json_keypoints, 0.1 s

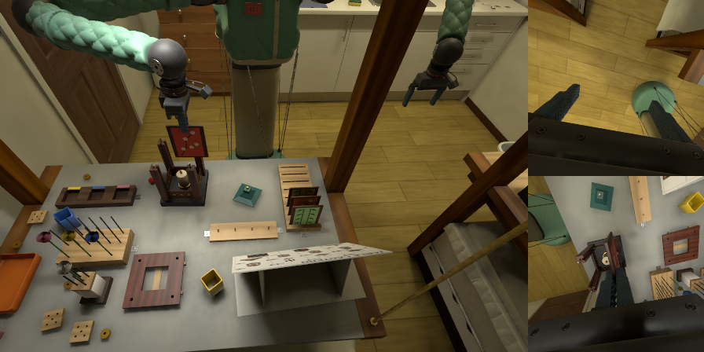R 675 -297 392, 0 0 -100, 100 -9 0, 4. L 478 598 284, 0 0 -100, 0 -100 0, 110. Base. Camera 1317 -161 937, -62 10 -78, 12 99 3
{"right": {"points": [674.6, -296.9, 511.8, 662.9, -295.7, 391.8, 686.7, -297.8, 391.8]}, "left": {"points": [478.2, 597.6, 404.3, 478.4, 532.6, 284.3, 478.3, 662.6, 284.3]}, "base": [0.0, 0.0, 0.000]}

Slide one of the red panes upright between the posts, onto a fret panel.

{"right": {"points": [669.3, -348.4, 499.9, 659.5, -347.3, 379.9, 679.4, -349.3, 379.9]}, "left": {"points": [478.4, 597.8, 404.0, 478.4, 532.8, 284.0, 478.3, 662.8, 284.0]}}
